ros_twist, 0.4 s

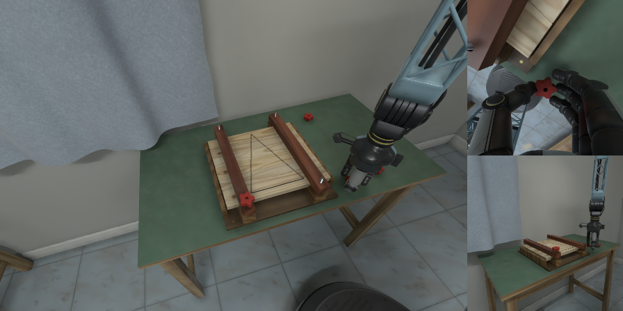R 453 -159 827, 1 0 -100, 31 -95 0, 34, tips 0 -27 175, 30 21 177, 0 30 179, -30 21 177. Base. Camera 330 337 1385, 58 -34 -74, -56 -83 -5

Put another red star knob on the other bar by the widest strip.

twist: {linear: {x: 0.069, y: 0.157, z: 0.166}, angular: {x: 0.00, y: 0.01, z: 0.26}}
gripper: {position: 0.019}
thumb: {thumb_x: 0.000, thumb_y: 0.000, thumb_z: 0.000}
index: {index_x: 0.000, index_y: 0.003, index_z: 0.002}
middle: {middle_x: 0.000, middle_y: 0.000, middle_z: 0.000}
ring: {ring_x: 0.000, ring_y: 0.003, ring_z: 0.002}
cmd_vel: {linear: {x: 0.000, y: 0.000}, angular: {z: 0.000}}
